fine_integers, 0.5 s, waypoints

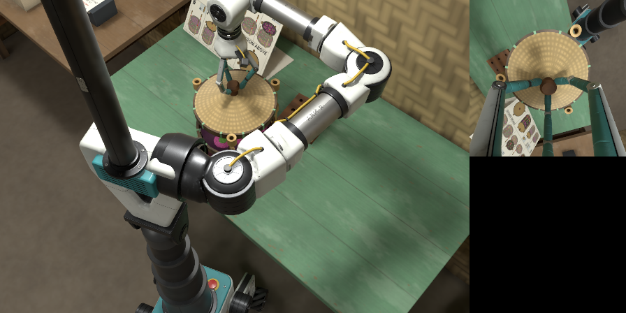R 428 -36 347, 0 0 -100, -31 95 0, 30, tips 0 -20 199, 19 11 199, -19 12 199. Base. Camera -448 -457 1494, 48 24 -84, 38 -92 -5
42770,-3569,34746,-4914,31019,10,2995,0,-2003,19864,1859,1127,19885,-1910,1159,19914,0,0,0

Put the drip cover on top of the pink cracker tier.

42642,-3433,33611,-4867,30980,102,1510,0,-317,19327,-270,-116,19084,322,-149,19055,-1,-75,3
